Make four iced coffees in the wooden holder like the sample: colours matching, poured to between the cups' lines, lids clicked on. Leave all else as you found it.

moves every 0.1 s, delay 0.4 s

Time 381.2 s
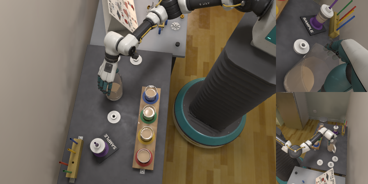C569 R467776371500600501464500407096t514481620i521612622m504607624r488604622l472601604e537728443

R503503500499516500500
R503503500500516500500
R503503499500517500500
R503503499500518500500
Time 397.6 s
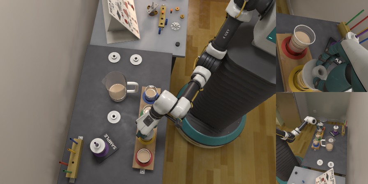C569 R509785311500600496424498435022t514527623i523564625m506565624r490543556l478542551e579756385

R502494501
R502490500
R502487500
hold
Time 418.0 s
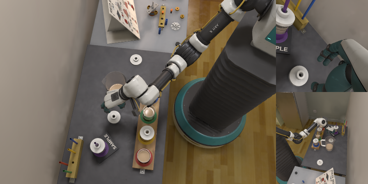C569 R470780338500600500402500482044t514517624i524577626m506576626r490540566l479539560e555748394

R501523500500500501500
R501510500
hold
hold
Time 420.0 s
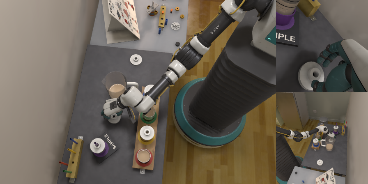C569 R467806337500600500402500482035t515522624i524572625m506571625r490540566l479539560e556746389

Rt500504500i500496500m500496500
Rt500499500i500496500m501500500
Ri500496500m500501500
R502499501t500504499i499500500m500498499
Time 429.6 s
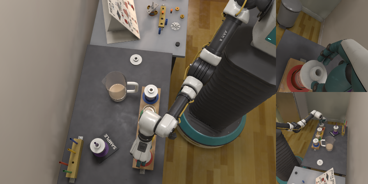C569 R505781285501600500466500406044t515518624i524577625m507577625r490540566l478539560e566737366

R499441512501492500500
R498448518500489500500
R497460524500486500500
R495473528500484500500
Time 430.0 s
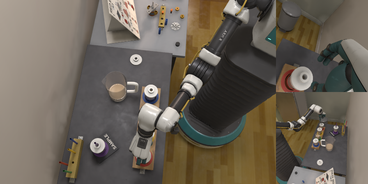C569 R505760286501600500470500405044t515518624i524577625m507576625r490540566l479539560e564734365

R495488532501482499500
R494499534500481499500
R495507536500481500500
R495510539500481500500
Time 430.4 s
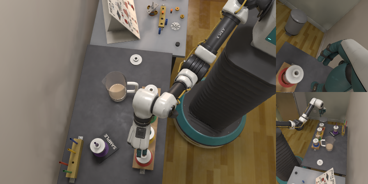C569 R503742293501600500485500401044t515518624i524577625m507576625r490540566l479539560e557729365

R496513541500482500500
R496513544500482499500
R497514545500483499500
R497514548500484500500
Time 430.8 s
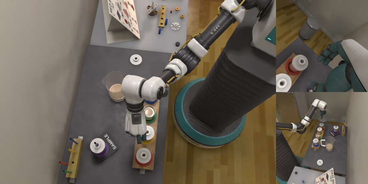C569 R500742307501600501510501400044t515518624i524577625m507576625r490540566l479539560e548730375

R497515550500485500500
R498516552500486500500
R499516552500487499500
R500516553500488500500
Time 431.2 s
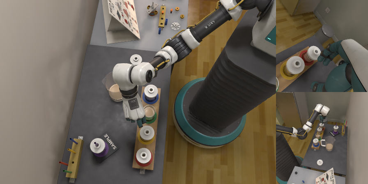C569 R498748324501600501533500406044t515518624i524577625m507576625r490540566l479539560e541733391

R500516555500488500500
R500516556500489500500
R500517556500490499500
R500519556500491499500
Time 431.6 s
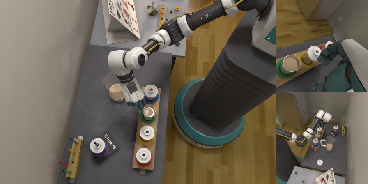C569 R497755344501600501550500413044t515518624i524577625m507576625r490540566l479539560e536734412

R501521554500492500500
R501522552500493500500
R501523548500495500500
R500525545500496500500
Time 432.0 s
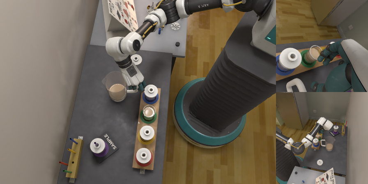C569 R496762365500600500562500422044t515518624i524577625m507576625r490540566l479539560e533727436

R500530545500499500500
R501535544500501500500
R501540543501504500500
R501543540501507500500
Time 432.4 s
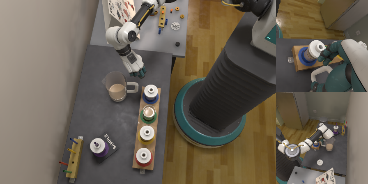C569 R496772385500600500568500427044t515518624i524577625m507576625r490540566l479539560e533712454

R501542541500507500500
R500537544
R500527541500500500500
R500515531501498500500
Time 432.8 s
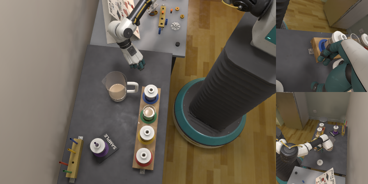C569 R496786402500600500567500426044t515518624i524577625m507576625r490540566l479539560e533703461

R501506519501498500500
hold
hold
hold
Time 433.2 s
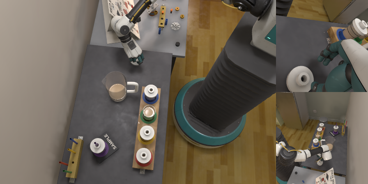C569 R495799417500600500563500422044t515518624i524577625m507576625r490540566l479539560e537708463

R501498499
hold
R502501499
R502505499
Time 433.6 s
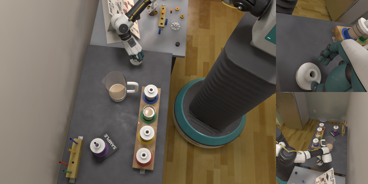C569 R495801422500600500564500424044t515518624i524577625m507576625r490540566l479539560e537709464

R502511499499500501500t500505500i500495500m500496500
R502517499
R502519499i500495500m500496500
R502515499t500503500i500495500m500496500
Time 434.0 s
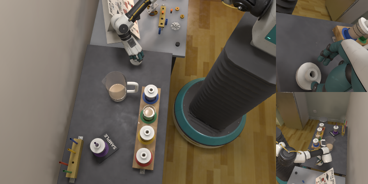C569 R495802422500600500564500424044t515518624i524577625m507576625r490540566l479539560e537709464

R501508499t500503500i500495500m500496500
R501502499t500503500i500495500m500496500
Rt500503500i500495500m500496500
Rt500503500i500495500m500496500
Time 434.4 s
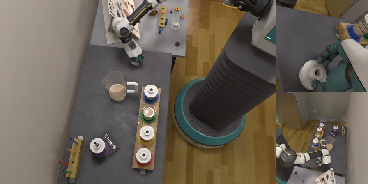C569 R495809421500600499564500423035t515522624i524571625m507572625r490540566l479539560e540717462

Rt500504500i500495500m500496500
Rt500499500i500499500m500496500
Ri500501500m500495500
Rt500504499i500497499m500499500
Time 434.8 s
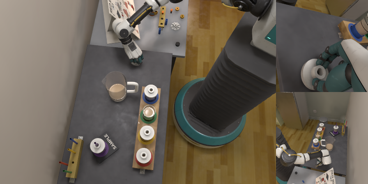C569 R495811421500600500565500424026t515525624i524565625m507567625r490540566l479539560e541720460

Rt501511498i499495499m499499499r500500498l500501498
Rt501510498m499500499r500500497l501500497
Rt501507499i499497499
Rt501507499i500496499m500498499r500500497l501501497
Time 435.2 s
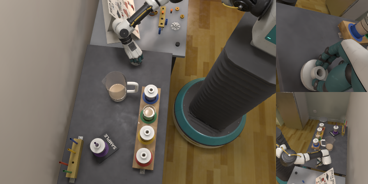C569 R495811421500600500564500424025t515524624i524564626m507563625r490540566l479539560e541720461

R501498498t501508499i500495499m500497499r500500497l501500498
Rl500500498
Rt500509498i499494499m500496499r500500497l500500498
Ri499494498l500500498
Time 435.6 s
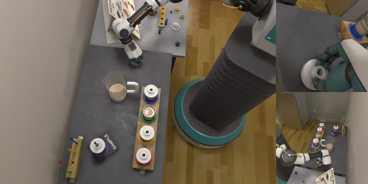C569 R495811421500600500564500424023t515526624i524563626m506565625r490540563l479539557e541720461

Rr500501497l500501498
Rt501509498l500501498
R501493500t502510498
R501487499r499501498
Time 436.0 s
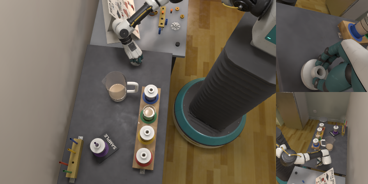C569 R495811421500600500564500424022t515527624i524563626m506564625r490540560l479540554e541721460

R501477499l500501499
R501471497500501500500i499494498m500496498
R501466493t501511497r500502499
R503465487
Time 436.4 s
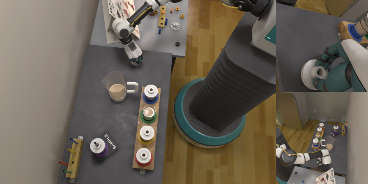C569 R495810421500600500564500424022t514527624i524562625m506564625r490541558l479541552e541720461

R504462475500497500500m500496499
R506461464500494500500t502511497
R508462455500492500500i498493498
R511465453500492500500
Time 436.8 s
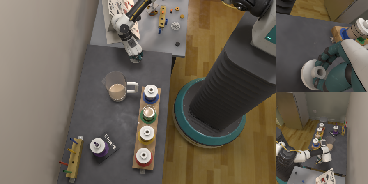C569 R495799420499600500564500423021t515527624i524562625m506564625r490542556l478541551e537707464

R515471453500494500500
R518476456
R522481458
R523483460500501500500
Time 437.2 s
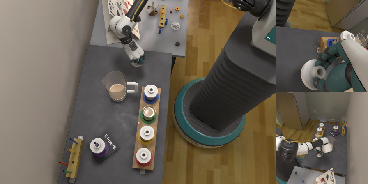C569 R497785406499600500570500428021t515527624i524563625m506564625r490543556l478542551e531693461

R524486462500503500500
R524489464500504500500
R524491465499505500500
R522491465499506500500
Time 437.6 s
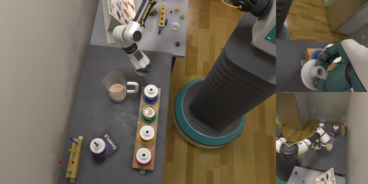C569 R504777389499600500572501431021t515527624i523563625m506564625r490543556l478542551e532700460

R519492465499508500500
R516493464500509500500
R512495463500511500500
R507496463500513500500
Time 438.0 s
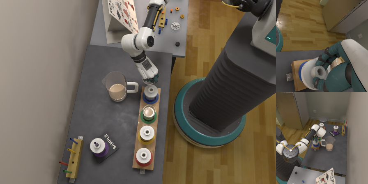C569 R513773375499600500569500427021t515527624i523563625m506564625r490543556l478542551e534711458

R500498464500516500500
R495499466500517500500
R490502469500519500500
R487504470500519500500
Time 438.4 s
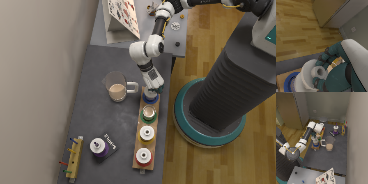C569 R519771361500600500558500419021t515527624i523563625m506564625r490543556l478542551e539727450

R487507471500518501500
R490509472500516501500
R495509479500511501500
R499507486500507501500
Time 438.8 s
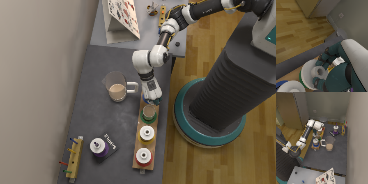C569 R517771350500600500541500409021t515527624i523563625m506564625r490543556l478542551e545741436

R500504494t500511497
R501501498
hold
hold
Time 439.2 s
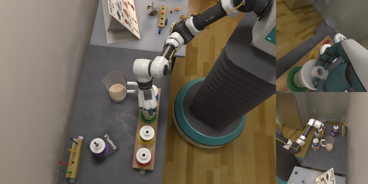C569 R512775339501600500520500402021t515527624i523563625m506564625r490543556l478542551e551749422

hold
R501502500
R501506500499500500500
R500512501
